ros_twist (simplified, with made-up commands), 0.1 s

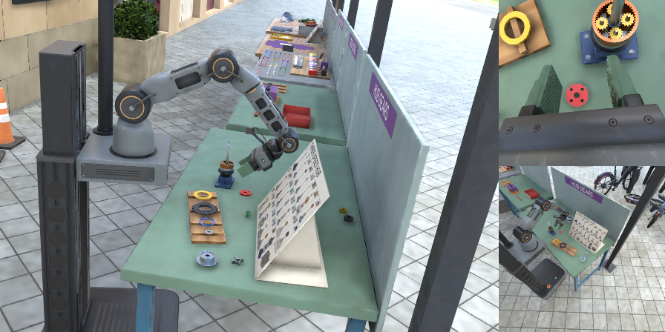R 440 2 938, -75 14 -65, 18 98 0, 56. Base. Camera 227 -1645 1617, 13 92 -37, 99 -10 11

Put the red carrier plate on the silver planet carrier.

twist: {linear: {x: 0.043, y: -0.065, z: -0.107}, angular: {x: 0.01, y: 0.14, z: 0.11}}
gripper: {position: 0.056}
cmd_vel: {linear: {x: 0.000, y: 0.000}, angular: {z: 0.00}}
